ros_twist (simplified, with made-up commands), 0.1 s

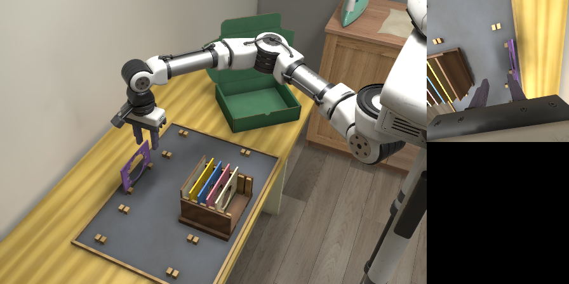R 792 173 186, -1 0 -100, 99 10 -1, 40. Base. Camera 167 854 1052, 37 -62 -69, -85 -52 0

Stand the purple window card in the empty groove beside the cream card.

twist: {linear: {x: 0.128, y: 0.014, z: -0.097}, angular: {x: 0.00, y: 0.00, z: 0.00}}
gripper: {position: 0.040}
cmd_vel: {linear: {x: 0.000, y: 0.000}, angular: {z: 0.00}}
